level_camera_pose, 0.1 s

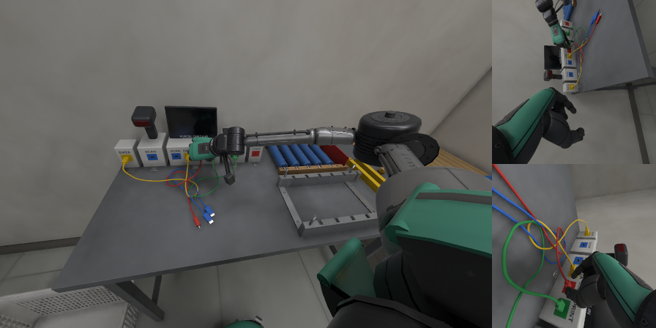R -125 389 490, -10 72 69, -99 1 -16, 9, tips 16 32 124, 15 68 126, 7 44 66, -10 42 58, -22 41 52. L -456 291 148, -50 77 41, -63 0 -77, 19, tips 15 -23 124, 15 -71 126, 6 -44 74, -10 -40 66, -21 -39 59. Base. Head -36 31. Camera 1261, 6 63 77, 99 -10 0
R469597373490572569401501484009t500500500i500500500m500500500r500500500l500500500 L386573287450577541437500423019t500500500i500500500m500500500r500500500l500500500 B500500500 E500500

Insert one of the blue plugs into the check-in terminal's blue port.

R469595369506572569400501508016t499493501i500502500m500498504r500498504l501499504
